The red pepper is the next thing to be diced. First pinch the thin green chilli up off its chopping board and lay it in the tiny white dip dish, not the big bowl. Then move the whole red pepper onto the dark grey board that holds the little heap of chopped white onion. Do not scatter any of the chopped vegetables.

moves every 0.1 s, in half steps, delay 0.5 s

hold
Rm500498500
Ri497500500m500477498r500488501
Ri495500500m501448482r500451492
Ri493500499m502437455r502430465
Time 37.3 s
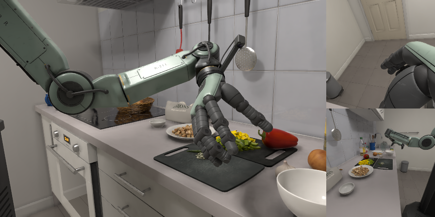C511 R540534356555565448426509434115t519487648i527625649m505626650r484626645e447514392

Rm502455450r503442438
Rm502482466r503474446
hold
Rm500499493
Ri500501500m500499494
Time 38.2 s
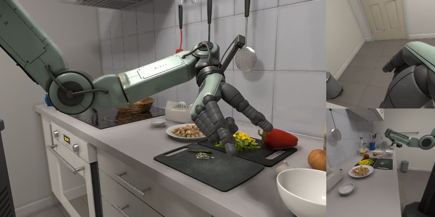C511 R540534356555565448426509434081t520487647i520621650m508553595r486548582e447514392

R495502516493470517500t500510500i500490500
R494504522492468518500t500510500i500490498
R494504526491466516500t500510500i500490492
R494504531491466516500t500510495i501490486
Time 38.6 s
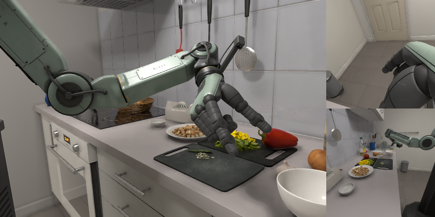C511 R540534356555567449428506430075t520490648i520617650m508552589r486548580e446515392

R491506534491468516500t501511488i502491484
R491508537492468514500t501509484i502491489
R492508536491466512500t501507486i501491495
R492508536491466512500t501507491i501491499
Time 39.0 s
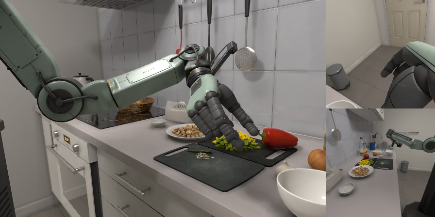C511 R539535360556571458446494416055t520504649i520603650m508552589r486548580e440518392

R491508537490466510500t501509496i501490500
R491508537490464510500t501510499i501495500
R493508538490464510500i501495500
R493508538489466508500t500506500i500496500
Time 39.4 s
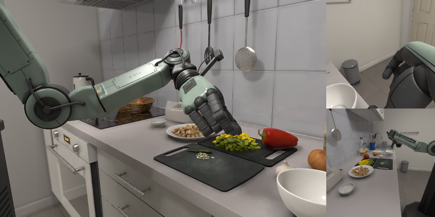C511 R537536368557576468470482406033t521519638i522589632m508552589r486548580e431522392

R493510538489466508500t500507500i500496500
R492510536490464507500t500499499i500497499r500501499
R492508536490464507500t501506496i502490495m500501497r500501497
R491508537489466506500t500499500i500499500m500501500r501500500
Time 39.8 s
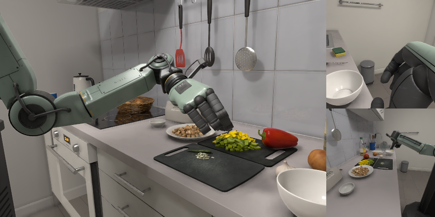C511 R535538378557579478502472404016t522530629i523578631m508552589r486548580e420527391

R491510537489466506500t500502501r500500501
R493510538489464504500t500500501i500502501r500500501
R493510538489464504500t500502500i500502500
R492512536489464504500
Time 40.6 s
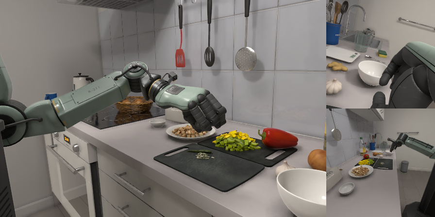C511 R532542394556583493550460424006t523538629i524572630m508553589r486548580e406530386

R496508530489464501500
R494508526489464501500
R494506522489466501500
R496504518487466500500
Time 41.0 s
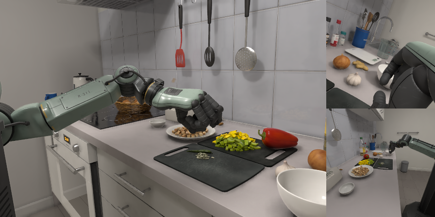C511 R530545404553585500572455448006t523539628i524574631m508553589r486549580e398531383

R497506515487464500500
R498504513489464501500
R499502510491470500500
R499502507493476499500
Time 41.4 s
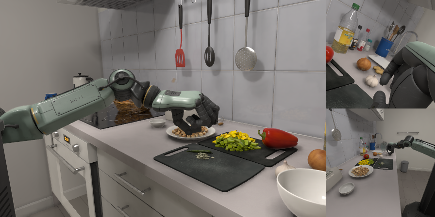C511 R529546410552586506583452471006t523539628i524574631m508553589r486549580e395531382

R500502504496486500500
hold
hold
R500500500500498500500
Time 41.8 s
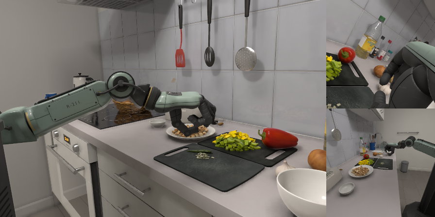C511 R528547414549587510587451498006t523539628i524574631m508553589r486549580e393531381

R499502503496492502500
R501504506494486506500
R501504511490478507500
R502504517489472508500
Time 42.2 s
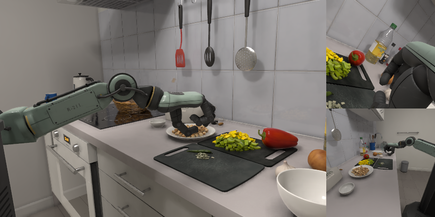C511 R528548415548587513587451510006t523539628i524574631m508553589r486549580e394531381

R503506521489470508500
R502510524489468508500
R503512530491466509500
R505514534491466509500
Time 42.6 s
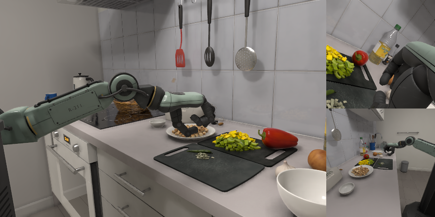C511 R528548416545588513587453517006t523539628i524574631m508553589r486549580e395531381

R504516532491468509500
R503518530493468508500
R503516526495466507500
R503516521496466509500
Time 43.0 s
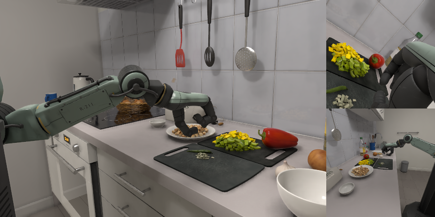C511 R528550420537592514583461540006t523539628i524574631m508553589r486549580e402531382

R503514519496466509500
R502514517496466509500
R502512512498466508500
R503510510499468507500
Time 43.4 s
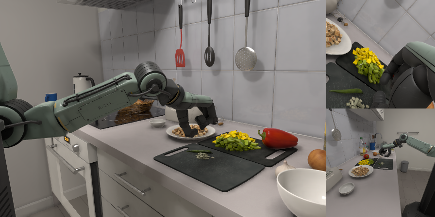C511 R529554428527595516572470562006t523539628i524574631m508553589r486549580e412529383

R501506506498476505500
R500504504500482504500
hold
hold
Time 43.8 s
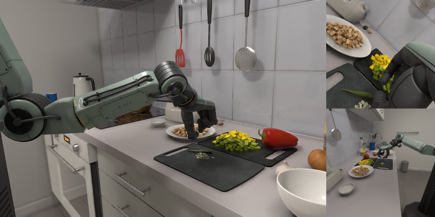C511 R529558432516597518554476580006t523539628i524574631m508553589r486549580e424526384

hold
R498510508494500501500
R493522517490498503500
R490532524487496505500
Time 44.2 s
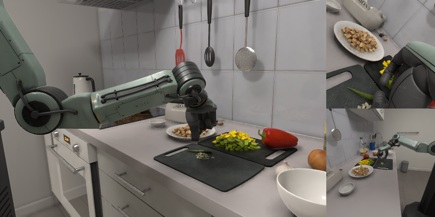C511 R529559434508598519538479590006t523539628i524574631m508553589r486549580e433522385

R489538526485496506500
R491540521485496506500
R495538512487496505500
R498532505490498503500
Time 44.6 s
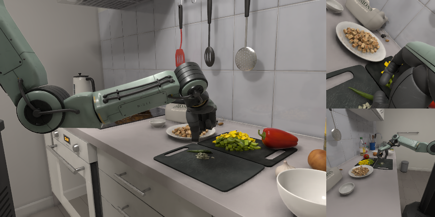C511 R528561435507598517538482591006t523539628i524574631m508553589r486549580e434522386

R499526503
R497520499
R499514498t499502500i500498500
R500510500t500505500i501495500
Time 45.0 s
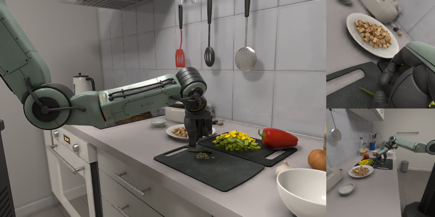C511 R526570440502600506535494593006t523539628i524574631m508553589r486549580e436521389

R500506500
Ri500496500
Rt500502501i500496501
Rt499502501i500496501
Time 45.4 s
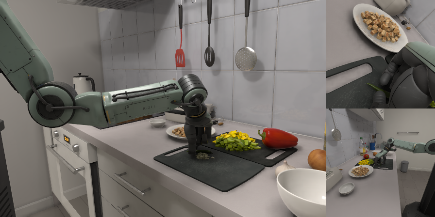C511 R526575440501600503535497594006t523539628i524574631m508553589r486549580e436521390

Rt500499501i500501501
Rt500500499i500499499r500500499
Rt500502498i500498498m500500496r500500496
hold
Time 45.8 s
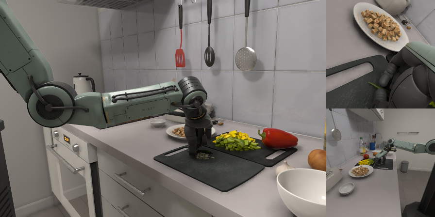C511 R526576440501600503535496594000t523543628i525568630m508553589r486549580e436520390

R499496498t500503499m500500496r500500496
R497488499i500497500m500500496r500500497
R498474501m500500496r500500497
R499462503m500500496r500501497
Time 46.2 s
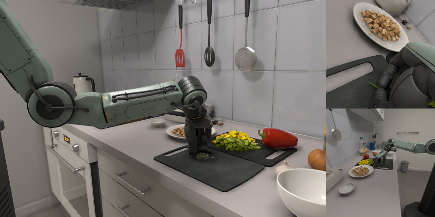C511 R526576440501600503535496594000t522544628i525567630m508553589r486549579e436520390

R498448505504504495500m500500496r500501497
R496442509511510492500
R487444526518516490500i501497498r500501498
R477452546523520488500
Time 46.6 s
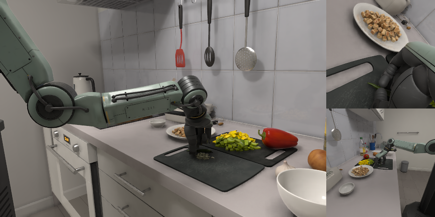C511 R526575440501600503535497594000t522545628i525567630m508553584r486549574e436521390

R469466565525522487500
R464480576526524488500
R463492582527524490500
R463498582527524492500
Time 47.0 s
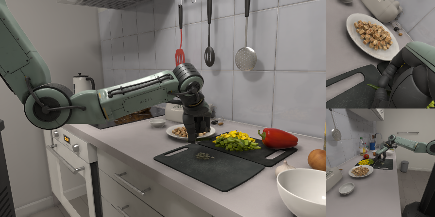C511 R526564441505600507538492592000t522545628i525566631m508553579r486550571e433522389

R464500581528526494500
R465502578526528497500
R467502573522526499500
R472504565519522501500
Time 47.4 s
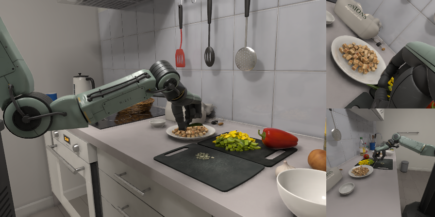C511 R520556455516596523551472581000t522545628i525566630m508553578r486551569e420527389

R476504561515522503500
R477502558514520504500
R478502555513520507500
R477502554511520508500
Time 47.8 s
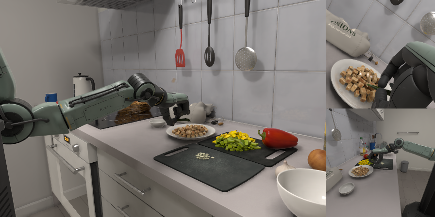C511 R513555473526589537564456563000t522545628i525566630m508553578r486551569e408529389

R478502555508520511500
R479502557507520512500
R479502562505522513500
R475500571502526517500t501503499i500496498
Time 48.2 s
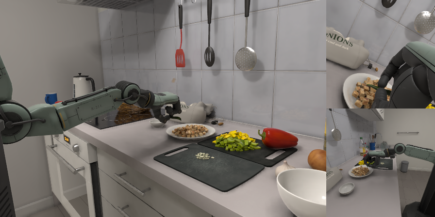C511 R507555487530585542574451545000t522545628i525566630m508553578r486551569e404530391

R474502573500528521500
R478502564496528523500
R483502553494524522500
R488500536493518517500
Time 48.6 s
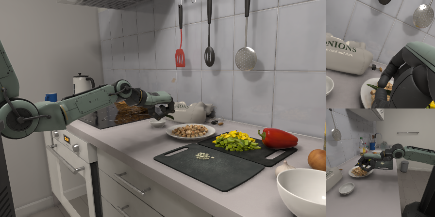C511 R502556500530585544584455530000t522545628i525566630m508553578r486551569e406529397

R493498520493512513500
R498498508
hold
hold
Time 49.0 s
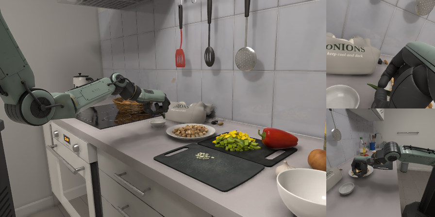C511 R497557515526589538594468511000t523545628i525566630m508553578r486551569e411524412

R497502511499498503500
R494504526499496507500
R490506544500496512500
R488510554500496516500
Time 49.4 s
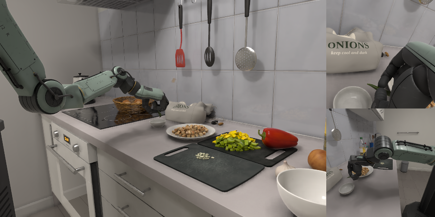C511 R495557520521593532597477503000t523545628i525566630m508553578r486551569e414520422

R489514556499494519500
R492518548499492519500
R494524531500494516500
R497530515500496512500
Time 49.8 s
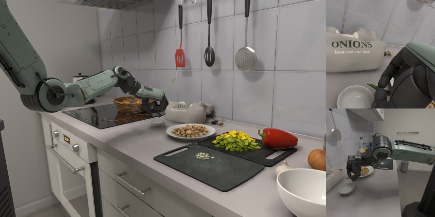C511 R494558523518593532598480505000t523545628i525566630m508553578r486551569e415519424

R499530507499496507500
R501526502500498504500t501502500i501497499
R500520500t500501500i500499500
R500514500t500499500i500501500
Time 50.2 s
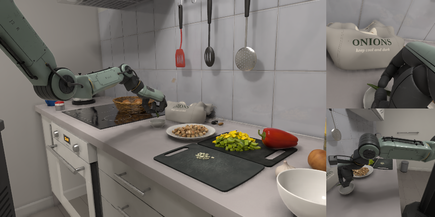C511 R492561535504595531599493509000t523545628i525566630m508553578r486551569e419511434

hold
Rt500499500i500501500
Rt500498500i500502500
Rt500496500i499505500m500499503r500499503
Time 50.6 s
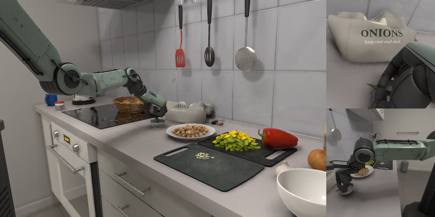C511 R491568537497595531599500511000t523545628i525566630m508553578r486551569e422509437

Ri499505500m500499507r500499506
Rt500499500m500500507r500499507
R500498500m500500506r500499506
R502488499m500500503r500499504
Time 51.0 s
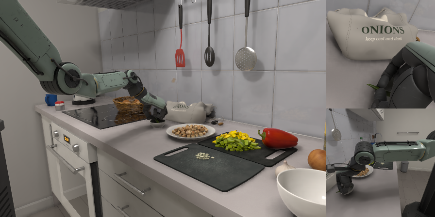C511 R491570537497595531599500511000t523544628i525567631m508553578r486551569e422509437

R502476499t500499500i500501500m500500503
R504458498501500502500t500495501i500505500r500500501
R506440494501496502500t500492502i499508500r500500501
R514424488506488503500t500490502i499510500
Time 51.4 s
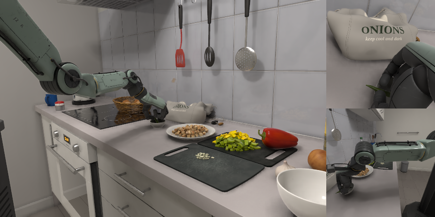C511 R491570537497595531599500511003t523540628i524572631m508552584r487549575e422509437

R525420479511482503500t500489501i499510500m500500501
R547432461514476504500t499489502i498510501
R566452446514472504500t496489505i497510506
R577468437513472502500t495489511i497510512
